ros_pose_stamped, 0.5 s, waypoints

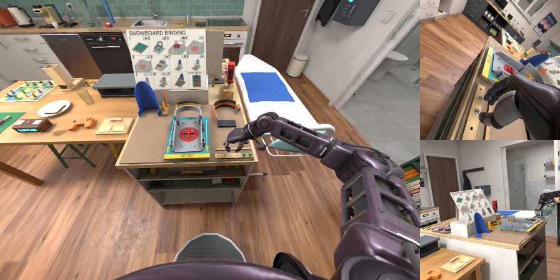R 491 -101 68, 0 0 -100, 24 97 0, 20, tips 13 23 104, 20 56 105, 5 56 105, -8 34 55, -18 33 50. Base. Head 0 50. Camera 128 -2 572, 64 0 -77, 0 -100 0
pose: {position: {x: 0.4908, y: -0.1007, z: 0.0677}, orientation: {x: -0.120, y: -0.993, z: 0.000, w: 0.000}}
gripper: {position: 0.0204}
thumb: {thumb_x: 0.0126, thumb_y: 0.0227, thumb_z: 0.1043}
index: {index_x: 0.0199, index_y: 0.0557, index_z: 0.1053}
middle: {middle_x: 0.0052, middle_y: 0.0557, middle_z: 0.1053}
ring: {ring_x: -0.0082, ring_y: 0.0338, ring_z: 0.0552}
little: {little_x: -0.0181, little_y: 0.0328, little_z: 0.0498}
base: {forward: 0.0000, left: 0.0000, turn_left: 0.000}
head: {pan: 0.004, tilt: 0.878}

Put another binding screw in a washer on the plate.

pose: {position: {x: 0.4913, y: -0.1006, z: 0.0413}, orientation: {x: -0.120, y: -0.993, z: 0.001, w: 0.000}}
gripper: {position: 0.0173}
thumb: {thumb_x: 0.0126, thumb_y: 0.0225, thumb_z: 0.1039}
index: {index_x: 0.0199, index_y: 0.0546, index_z: 0.1059}
middle: {middle_x: 0.0052, middle_y: 0.0553, middle_z: 0.1049}
ring: {ring_x: -0.0082, ring_y: 0.0338, ring_z: 0.0541}
little: {little_x: -0.0171, little_y: 0.0328, little_z: 0.0497}
base: {forward: 0.0001, left: 0.0000, turn_left: 0.000}
